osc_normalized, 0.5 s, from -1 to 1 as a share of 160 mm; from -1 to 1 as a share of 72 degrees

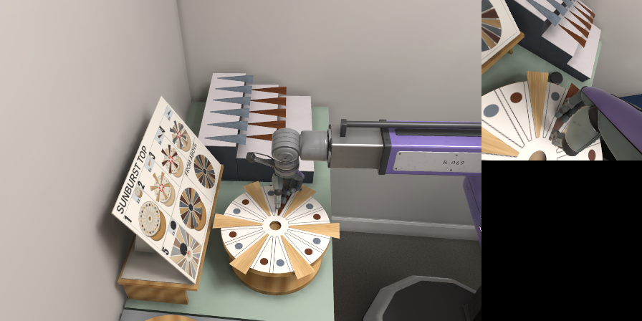R 639 -1 151, 8 42 -91, -16 -89 -42, 21, tips 15 29 122, 24 65 123, 6 65 122, -9 31 79, -18 32 70. Base. Camera 602 826 1109, 12 -71 -69, -99 -13 -4

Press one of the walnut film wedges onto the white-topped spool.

[-0.053, -0.137, 0.000, 0.000, 0.000, 0.000, 0.52, 0.000, 0.000, 0.000, 0.000, 0.000, 0.000, 0.000, 0.000, 0.000, 0.000, 0.000, 0.000, 0.000, 0.000, 0.000, 0.000, 0.000, 0.000]
